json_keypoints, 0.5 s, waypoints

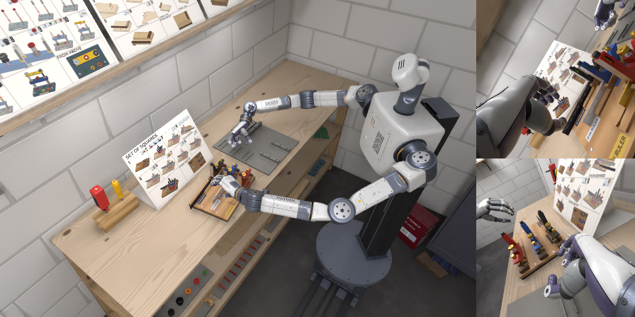R 654 -284 92, -15 83 -54, 99 16 -4, 25, tips 16 19 106, 16 75 108, 6 43 74, -10 40 66, -21 39 59. L 798 21 137, 53 -36 -77, -24 81 -54, 40, tips 15 -20 124, 21 -75 125, 4 -74 125, -12 -75 122, -27 -77 110. Base. Camera 862 976 1253, -11 -71 -70, -99 15 -1
{"right": {"points": [671.9, -382.6, 156.9, 631.5, -287.1, 92.4, 675.8, -280.0, 90.8], "thumb": [16.3, 19.1, 106.3], "index": [16.3, 74.7, 107.6], "middle": [6.4, 43.4, 73.9], "ring": [-10.1, 40.4, 66.4], "little": [-21.4, 39.3, 59.3]}, "left": {"points": [734.4, 64.7, 228.7, 791.1, 45.6, 120.5, 805.3, -2.6, 152.9], "thumb": [14.7, -19.7, 124.2], "index": [20.8, -74.5, 125.4], "middle": [3.6, -74.4, 125.1], "ring": [-12.2, -75.2, 122.0], "little": [-27.3, -77.1, 109.5]}, "base": [0.0, 0.0, 0.000]}

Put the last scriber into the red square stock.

{"done": true}
